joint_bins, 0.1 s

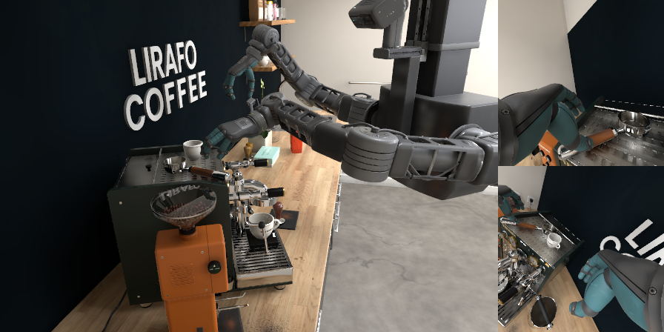R joints 102 85 -58 109 -90 97 -157, 431 -445 549, 0 0 -100, 100 0 0, 49, tips 15 15 124, 21 79 125, 4 79 125, -12 80 122. L joints 99 -1 -87 83 31 -97 119, 619 -126 457, 59 -19 -79, -72 -57 -40, 52, tips 15 -12 125, 23 -79 125, 6 -80 125, -10 -40 66. Torso joints 517. Base. Camera 814 801 800, -28 -88 -38, -95 32 -4

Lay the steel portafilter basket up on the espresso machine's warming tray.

128 128 128 128 128 128 128 131 128 128 128 128 128 128 128 128 128 128 128 128 132 131 132 134 131 123 126 136 128 128 128 128 128 128 128 128 128 128 128 128 128 128 128 128
